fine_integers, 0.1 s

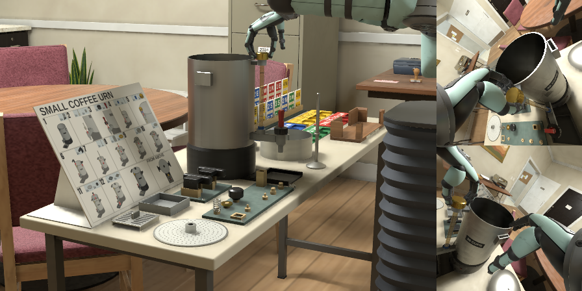R 574 -99 362, 4 36 -93, 78 57 25, 81, tips 13 -10 103, 18 89 104, 3 90 105. L 520 53 345, 0 0 -100, -89 -45 0, 29, tips 12 -17 104, 21 -58 106, 5 -58 105. Base. Camera -260 1742 548, 46 -85 -24, -88 -48 0
57374,-9872,36232,-12959,-26732,-5203,8060,1262,-1041,10328,1780,8901,10427,341,8964,10527,51971,5308,34503,-26729,16421,23,2894,1218,-1654,10446,2052,-5824,10579,543,-5792,10544,0,0,0

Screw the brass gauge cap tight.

57356,-9907,36244,-12961,-26733,-5207,8060,1258,-1031,10331,1784,8896,10429,337,8960,10529,51916,5278,34474,-26710,16434,65,1262,1314,-2904,10188,1956,-5216,10393,543,-5292,10344,2,4,2
